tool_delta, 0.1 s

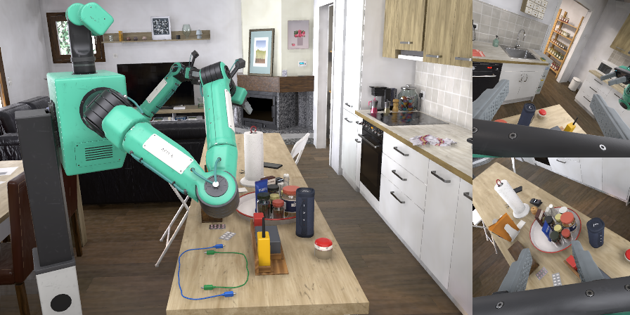R 8 226 1420, 35 57 74, 83 18 -53, 54. L -102 161 1877, 77 7 -63, -61 -19 -77, 110. Base. Camera 767, -1 27 96, 100 3 0

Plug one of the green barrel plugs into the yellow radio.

R444519520496480510491 L500500500 B500500500
